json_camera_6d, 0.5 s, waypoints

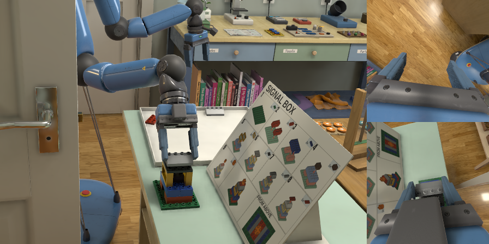R -8 79 1165, 10 95 -29, -97 3 -23, 62. L 60 -257 2040, 7 91 41, -70 34 -62, 94. Base. Camera 673, 7 -91 -41
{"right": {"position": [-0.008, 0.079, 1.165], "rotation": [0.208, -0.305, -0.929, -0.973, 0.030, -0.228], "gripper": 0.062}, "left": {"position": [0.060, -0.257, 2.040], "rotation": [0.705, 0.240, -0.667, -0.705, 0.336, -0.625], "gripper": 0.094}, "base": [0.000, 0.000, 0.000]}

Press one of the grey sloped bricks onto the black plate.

{"right": {"position": [-0.008, 0.084, 1.169], "rotation": [0.202, -0.304, -0.931, -0.975, 0.026, -0.220], "gripper": 0.052}, "left": {"position": [0.060, -0.257, 2.040], "rotation": [0.705, 0.239, -0.667, -0.705, 0.336, -0.625], "gripper": 0.094}, "base": [0.000, 0.000, 0.000]}
